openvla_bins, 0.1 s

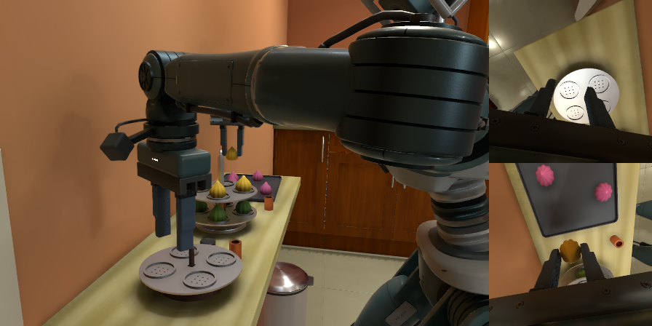R -34 -32 1037, -1 98 21, 98 4 -17, 31. L -97 96 515, -2 97 22, -66 -18 73, 46. Base. Camera 1188, 1 -98 -21

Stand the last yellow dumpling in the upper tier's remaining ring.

128 126 109 128 127 128 69 128 128 128 128 128 128 107 128 128 128
